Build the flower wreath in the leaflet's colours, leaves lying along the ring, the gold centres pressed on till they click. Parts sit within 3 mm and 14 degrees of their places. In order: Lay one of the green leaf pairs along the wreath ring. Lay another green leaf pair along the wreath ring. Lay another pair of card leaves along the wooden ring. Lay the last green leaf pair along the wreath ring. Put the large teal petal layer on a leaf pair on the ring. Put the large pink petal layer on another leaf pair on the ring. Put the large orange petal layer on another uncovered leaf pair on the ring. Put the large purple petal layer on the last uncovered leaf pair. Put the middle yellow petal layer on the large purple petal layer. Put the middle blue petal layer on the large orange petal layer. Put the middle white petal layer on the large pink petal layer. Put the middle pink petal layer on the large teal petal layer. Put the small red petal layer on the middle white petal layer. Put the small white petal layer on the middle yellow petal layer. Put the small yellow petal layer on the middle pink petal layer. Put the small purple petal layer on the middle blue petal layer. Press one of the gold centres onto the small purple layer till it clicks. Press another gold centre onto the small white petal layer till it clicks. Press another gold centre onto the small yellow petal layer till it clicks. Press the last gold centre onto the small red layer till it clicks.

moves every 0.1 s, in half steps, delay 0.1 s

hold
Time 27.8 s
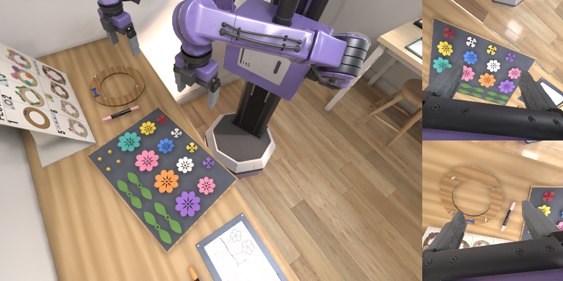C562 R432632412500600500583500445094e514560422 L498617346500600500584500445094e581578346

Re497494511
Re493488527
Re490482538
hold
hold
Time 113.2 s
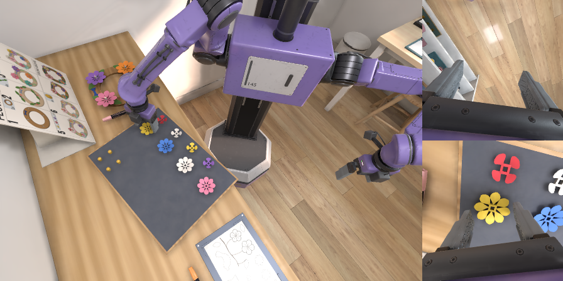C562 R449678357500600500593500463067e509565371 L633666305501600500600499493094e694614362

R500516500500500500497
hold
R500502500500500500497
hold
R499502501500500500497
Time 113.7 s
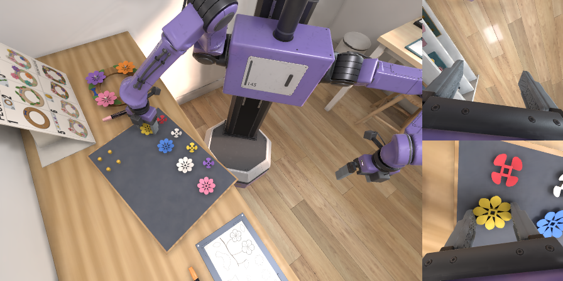C562 R449681358500600500593500463059e506566369 L633665305501600500600499493094e694614362

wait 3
R500500500500500500497
hold
hold
R497476503500504500500e518498504
R490452510500510500497e528492511
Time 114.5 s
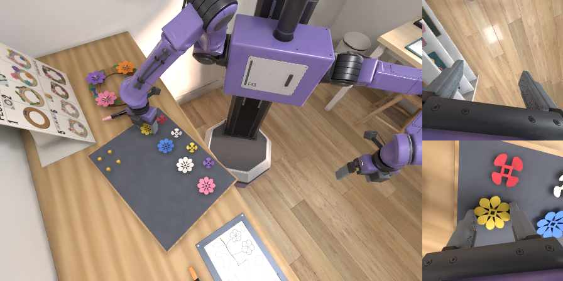C562 R449681358500600500593500463055e506566369 L633666305501600500600499493094e694614362

R467438532500522500500
R443444556500532500500
R421464579500538500500
R408482589501540499500
R407494593501540499500e419506501
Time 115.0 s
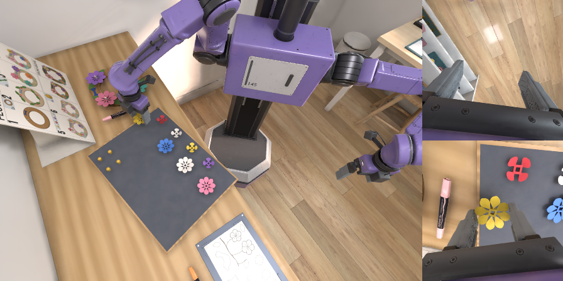C562 R442671365500600499586500449053e506564372 L633666305500600500600500493094e694614362

R405498595501540501497e414512501
R405500595501542501496e412516506
R405500595501542501508e408518513
R404502596501542501508e408520518
R404502596501540501500e408524521
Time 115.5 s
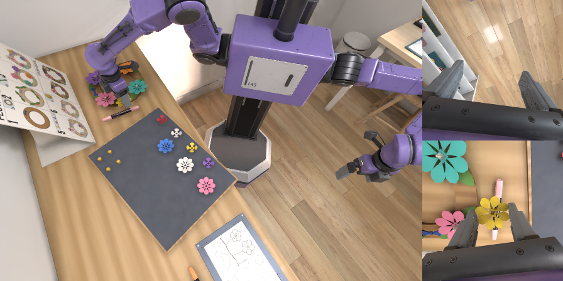C562 R422670384501600500567499426052e488566374 L633666305500600500600500493094e694614362

R405502595501540501500
R405500595501540501500
R405500595501542501500
R405502595501542501500
R408504592500540503500
